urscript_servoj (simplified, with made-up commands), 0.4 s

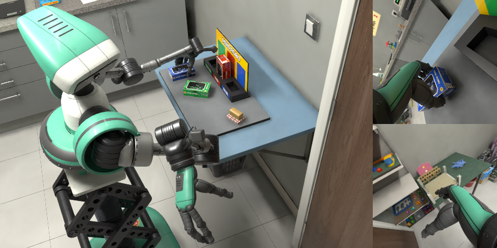R joints 73 12 43 133 106 102 -139, 181 -605 407, 52 -53 -66, -80 -57 -18, 96, tips 15 -12 123, 21 106 124, 4 106 125, -13 107 122, -28 104 102. L joints 58 21 -23 48 -9 -102 70, 583 428 39, -26 5 -96, -18 -98 0, 67, tips 16 -6 124, 21 -88 126, 4 -87 126, -13 -87 121, -27 -85 109. Torso joints 285. Base. Camera -55 -1046 1179, 28 67 -69, 89 -45 -8
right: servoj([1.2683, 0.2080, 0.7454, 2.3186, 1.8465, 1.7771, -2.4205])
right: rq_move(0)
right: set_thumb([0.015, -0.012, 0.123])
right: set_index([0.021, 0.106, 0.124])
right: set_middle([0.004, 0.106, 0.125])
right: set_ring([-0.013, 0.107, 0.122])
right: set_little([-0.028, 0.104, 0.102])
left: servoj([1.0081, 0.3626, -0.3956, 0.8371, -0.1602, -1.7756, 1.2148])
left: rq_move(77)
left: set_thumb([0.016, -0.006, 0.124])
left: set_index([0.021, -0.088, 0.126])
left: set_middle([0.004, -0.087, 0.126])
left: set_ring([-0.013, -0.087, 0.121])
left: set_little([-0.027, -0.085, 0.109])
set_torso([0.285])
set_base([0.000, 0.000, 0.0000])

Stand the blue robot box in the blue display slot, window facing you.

right: servoj([1.2688, 0.2086, 0.7459, 2.3189, 1.8468, 1.7771, -2.4215])
left: servoj([1.0097, 0.3776, -0.3904, 0.9003, -0.1619, -1.8227, 1.1978])
left: rq_move(117)
left: set_thumb([0.015, -0.011, 0.124])
left: set_index([0.021, -0.085, 0.126])
left: set_middle([0.004, -0.084, 0.125])
left: set_ring([-0.012, -0.085, 0.121])
left: set_little([-0.027, -0.084, 0.109])
